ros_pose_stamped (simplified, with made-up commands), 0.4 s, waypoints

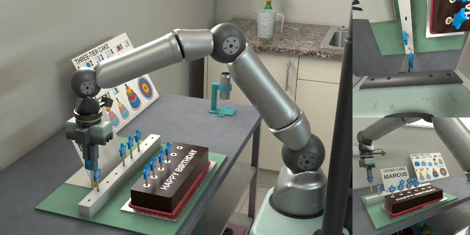R 541 282 1029, 0 0 -100, -100 0 0, 7. Camera -115 1374 1688, 33 -86 -39, -93 -36 0
pose: {position: {x: 0.5414, y: 0.2818, z: 1.0288}, orientation: {x: 0.707, y: -0.708, z: 0.001, w: 0.000}}
gripper: {position: 0.0070}

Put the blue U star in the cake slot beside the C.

pose: {position: {x: 0.4806, y: 0.1333, z: 1.0382}, orientation: {x: 0.706, y: -0.708, z: 0.000, w: 0.001}}
gripper: {position: 0.0080}
